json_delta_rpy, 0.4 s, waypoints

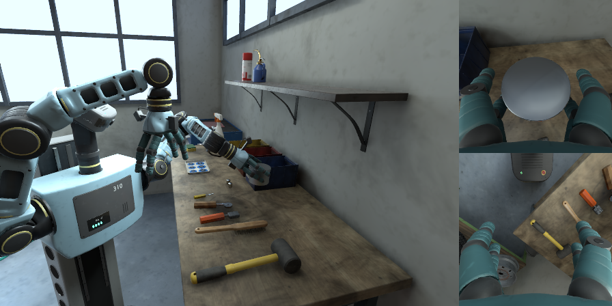R 347 33 335, 0 0 -100, 0 100 0, 112, tips 19 -66 131, 19 66 131, -19 66 131, -19 -66 131. L 456 438 188, 66 50 -56, 60 -80 0, 112, tips 18 66 131, 19 -66 131, -19 -45 136, -19 45 136. Camera 798 -401 556, -47 82 -31, 86 50 1

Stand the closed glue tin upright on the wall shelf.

{"right": {"position": {"x": -0.3, "y": -0.2, "z": 0.1}, "rotation": {"roll": 0.0, "pitch": -0.1, "yaw": 0.0}}, "left": {"position": {"x": 17.9, "y": -34.9, "z": 60.4}, "rotation": {"roll": 0.0, "pitch": -0.5, "yaw": -17.9}, "middle": {"middle_x": 0.0, "middle_y": 18.3, "middle_z": 0.0}, "ring": {"ring_x": 0.0, "ring_y": -18.7, "ring_z": 0.0}}}
